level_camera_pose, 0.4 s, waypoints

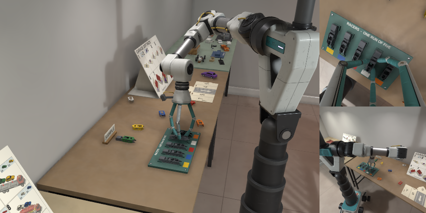R 112 712 1284, 1 98 -20, 28 19 94, 28, tips 0 -17 200, 19 12 200, -19 12 200. Base. Camera 746, 1 41 91, 100 -3 0
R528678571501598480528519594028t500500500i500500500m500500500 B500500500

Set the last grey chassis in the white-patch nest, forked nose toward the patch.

R527679571498599483529517594014t500513496i494492498m507491497 B500499500
